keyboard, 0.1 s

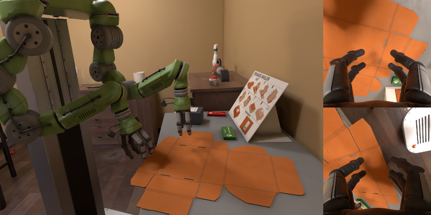R -110 397 726, 31 94 -12, -71 32 63, 60, tips 18 -38 147, 18 38 147, -18 38 147, -18 -37 147. L 78 356 845, 7 100 -1, 16 0 99, 59, tips 18 38 147, 18 -37 147, -18 -37 147, -18 37 147. Base. Camera 1255, -2 29 96, 100 7 0

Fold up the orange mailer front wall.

R> f3 w2 k2 q3 l1 L> d2 f9 s6 e2
